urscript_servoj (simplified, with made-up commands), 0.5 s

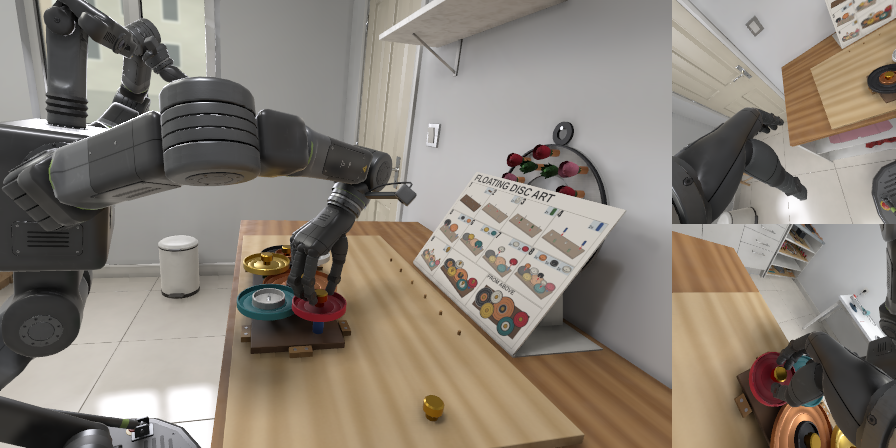R joints 130 54 -129 90 117 -116 -168, 400 -400 101, 0 0 -100, -96 -29 0, 29, tips 15 25 125, 24 69 126, 6 69 125, -10 40 66, -21 39 59. L joints 148 65 -73 124 -67 110 -115, 280 249 348, 0 0 -100, -100 0 0, 96, tips 15 12 123, 21 -106 124, 4 -106 125, -13 -107 122, -28 -104 102. Torso joints 218. Base. Camera 158 -883 372, 46 84 -27, 89 -46 7
right: servoj([2.2680, 0.9342, -2.2584, 1.5678, 2.0351, -2.0184, -2.9358])
right: rq_move(179)
right: set_thumb([0.015, 0.025, 0.125])
right: set_index([0.024, 0.069, 0.126])
right: set_middle([0.006, 0.069, 0.125])
right: set_ring([-0.010, 0.040, 0.066])
right: set_little([-0.021, 0.039, 0.059])
left: servoj([2.5871, 1.1274, -1.2742, 2.1709, -1.1614, 1.9274, -2.0036])
left: rq_move(0)
left: set_thumb([0.015, 0.012, 0.123])
left: set_index([0.021, -0.106, 0.124])
left: set_middle([0.004, -0.106, 0.125])
left: set_ring([-0.013, -0.107, 0.122])
left: set_little([-0.028, -0.104, 0.102])
set_torso([0.218])
set_base([0.000, 0.000, 0.0000])

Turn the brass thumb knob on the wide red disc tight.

right: servoj([2.2664, 0.9553, -2.2821, 1.4662, 2.1941, -1.9808, -2.6814])
right: rq_move(239)
right: set_thumb([0.015, 0.033, 0.123])
right: set_index([0.024, 0.062, 0.125])
right: set_middle([0.007, 0.064, 0.124])
left: servoj([2.5891, 1.1255, -1.2733, 2.1683, -1.1604, 1.9291, -2.0035])
set_base([0.000, 0.000, -0.0001])
